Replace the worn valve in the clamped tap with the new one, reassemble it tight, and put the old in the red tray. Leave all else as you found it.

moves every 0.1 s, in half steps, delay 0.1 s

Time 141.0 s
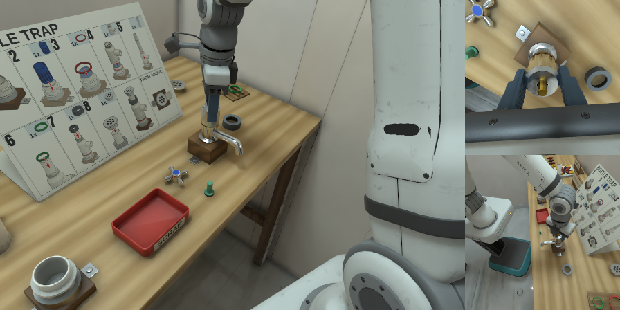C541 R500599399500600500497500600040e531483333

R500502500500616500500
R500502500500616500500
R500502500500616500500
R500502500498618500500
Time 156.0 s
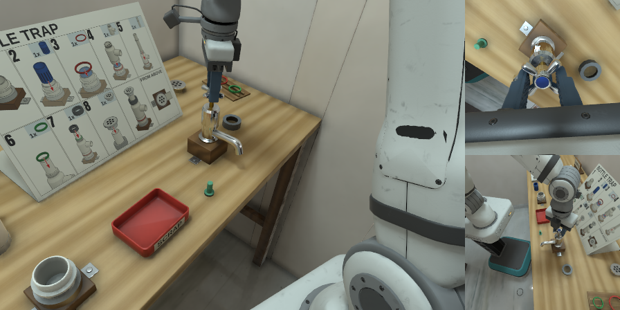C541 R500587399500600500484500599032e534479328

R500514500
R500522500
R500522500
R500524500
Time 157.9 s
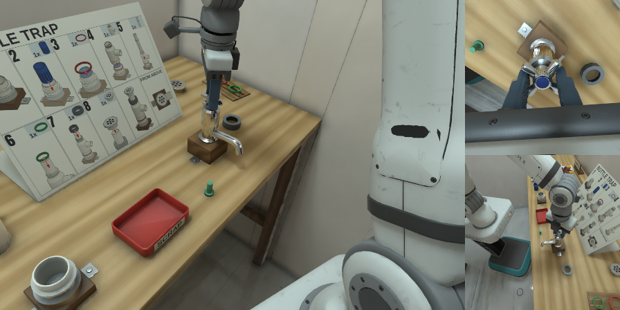C541 R500592399500600500484500599032e533481330

hold
hold
hold
R500500500500500500514
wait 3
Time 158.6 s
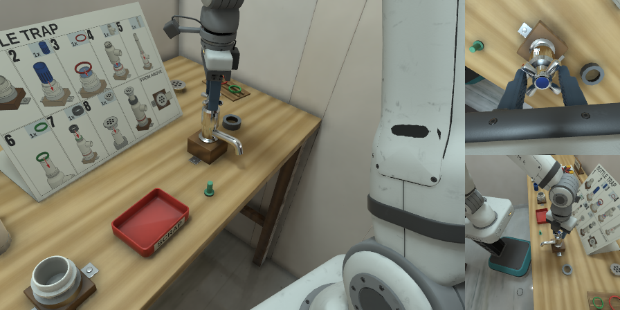C541 R500592399500600500484500599044e533481330

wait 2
R500492500
R500474500
R501450494
R502430478500498500500
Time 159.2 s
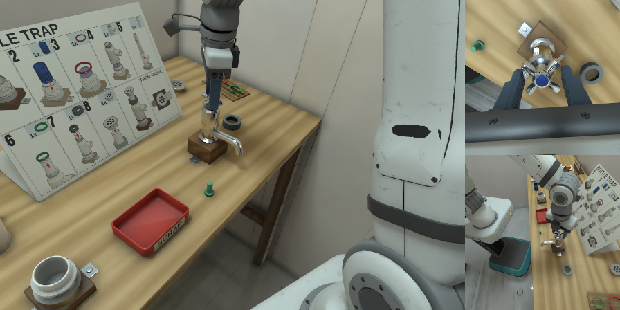C541 R500590399500600500484500599046e534480329

R504428451500494500500
R506454411500490500500
R508496383500486500500
R510540379500482500500
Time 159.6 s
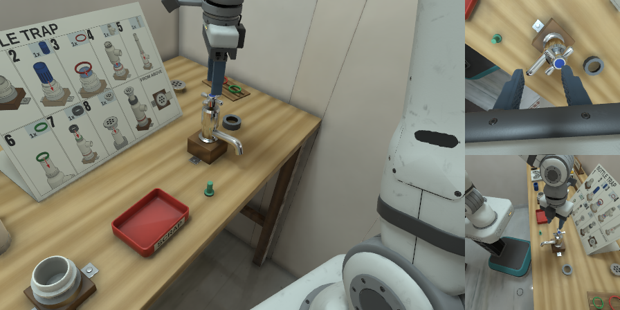C541 R500578392500600500482500598046e538474317

R509576395500478500500
R506608423498478500500
R504620450498482500500
R502620472498486500500
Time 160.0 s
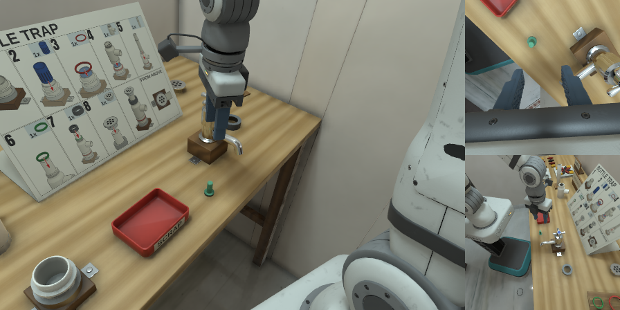C541 R502591368500600501467499594046e540472309

R501600486500490500500
R501568494
R502538498
hold
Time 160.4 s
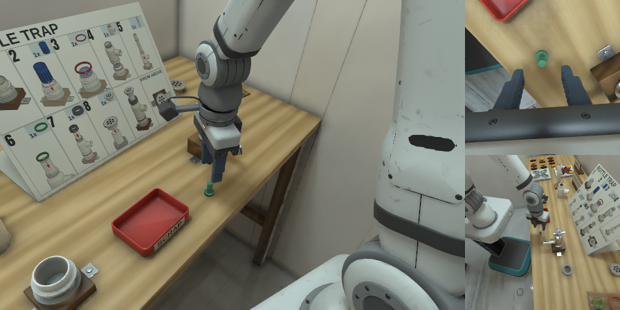C541 R502611364500600500460500592046e532477320

hold
hold
R500518500500500500482
R500536500
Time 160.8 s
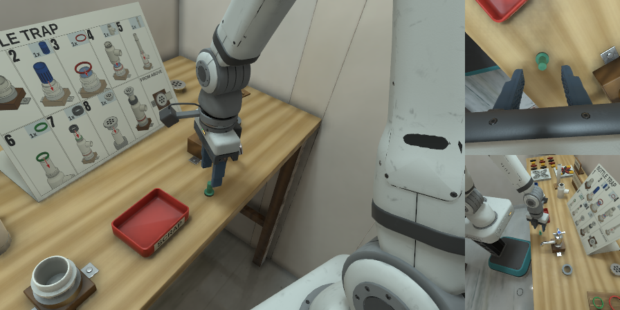C541 R503613364500600500460500592046e531477321

R502544500
R502534502
R502520500
hold
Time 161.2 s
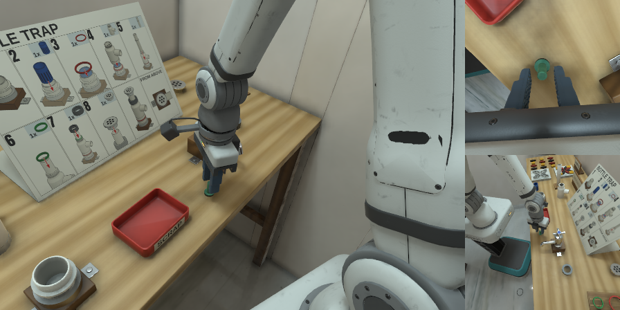C541 R503621364500600500460500592028e528480326

hold
hold
hold
hold
R500500500500500500472
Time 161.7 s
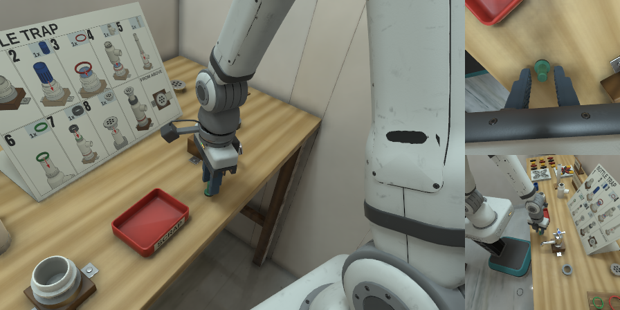C541 R503621364500600500460500592028e527481327

hold
hold
hold
hold
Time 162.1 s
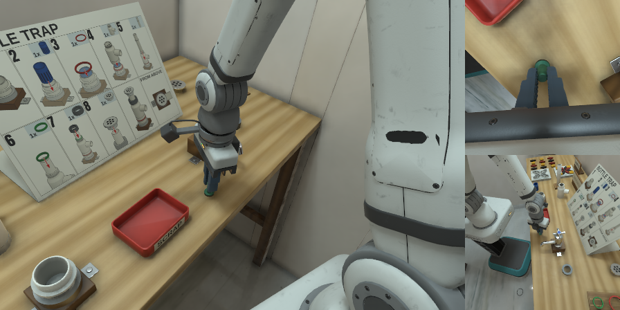C541 R503621364500600500460500592011e527481327

hold
R500490500
R500476500
R498452498
R498428496500498500500
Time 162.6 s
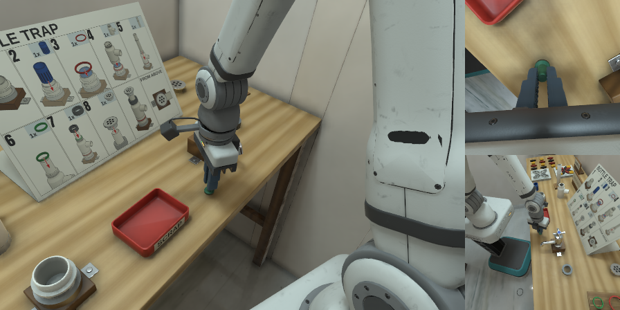C541 R503619364500600500460500592010e528480326

R483422483
R456438460
R428466436500498500500
R413486421
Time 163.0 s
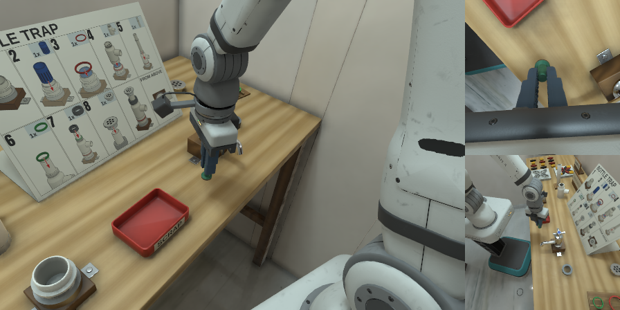C541 R499606361500600500459500591010e534474314

R413500419498498500500
R421508424
R441514445
R465518469
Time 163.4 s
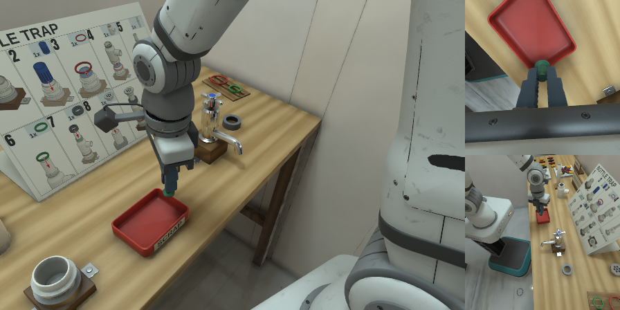C541 R482604345501600501458500591010e528474308

R485518487
hold
hold
hold
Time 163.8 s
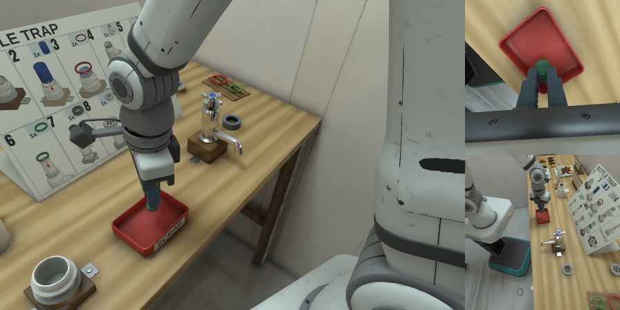C541 R477608341500600500458500591010e524476308

R502518500
R500538500
R500554500
R500554500
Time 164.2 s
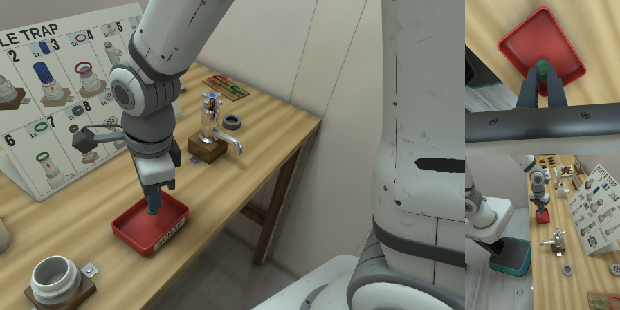C541 R478611341500600500458500591010e521477310

R502544500
R500528500
R500512500
hold
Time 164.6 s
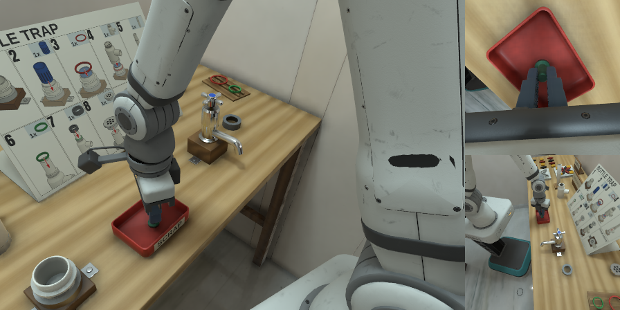C541 R478620341500600500458500591010e515481314

hold
R500502500
hold
R500500500
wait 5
R500500500500500500518
hold
hold
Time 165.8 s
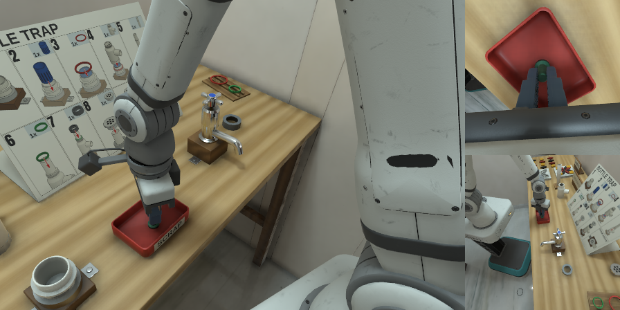C541 R478620341500600500458500591010e515481315

hold
hold
hold
R500498500
R500482500
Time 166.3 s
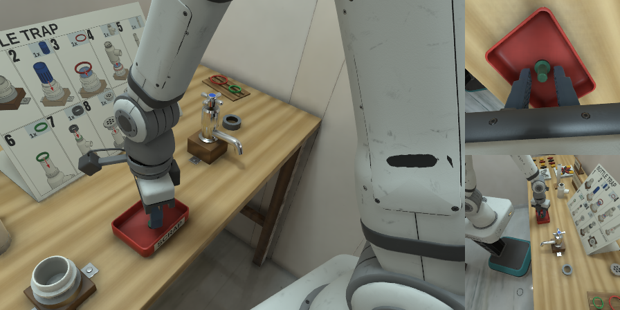C541 R478620341500600500458500591028e515481315

R500462500
R504426498
R507396493
R523382482
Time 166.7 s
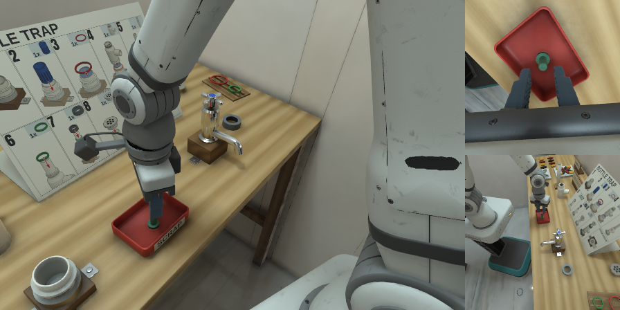C541 R478610341500600500458500591028e520477311

R540388471
R544420470
R536454475
R521482486
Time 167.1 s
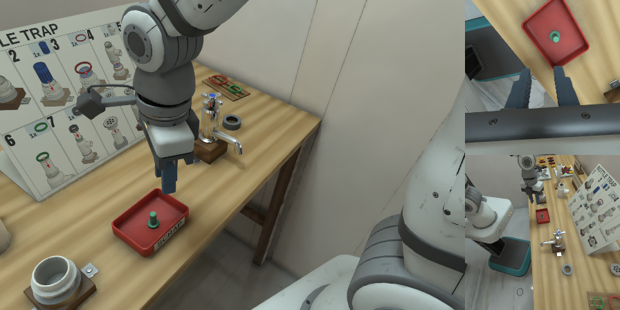C541 R485590335500600500458499591028e540470297

hold
hold
hold
hold
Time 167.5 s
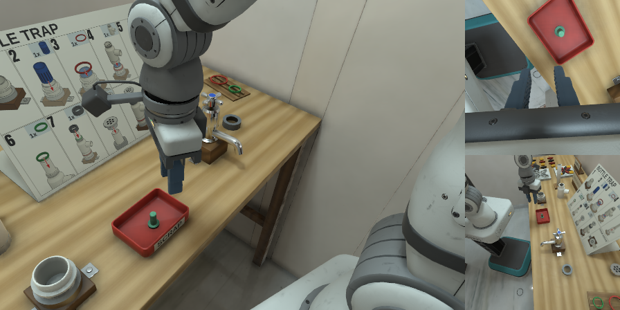C541 R487589334500600500458500591028e544469294

hold
hold
hold
hold
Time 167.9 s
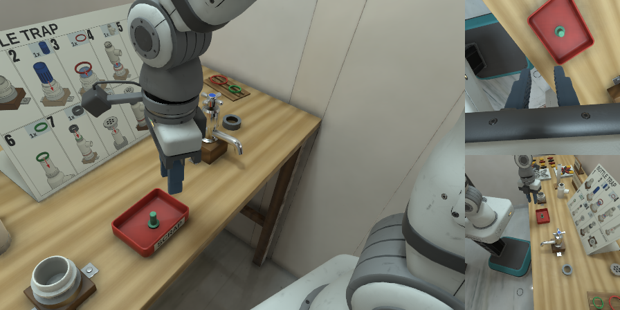C541 R487589334500600500458500591028e544469294

hold
hold
hold
hold
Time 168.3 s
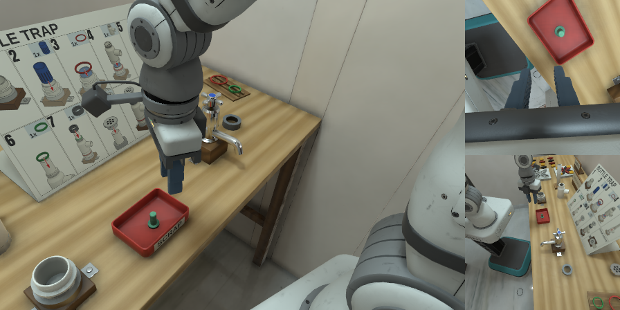C541 R487589334500600500458500591028e544469294

done
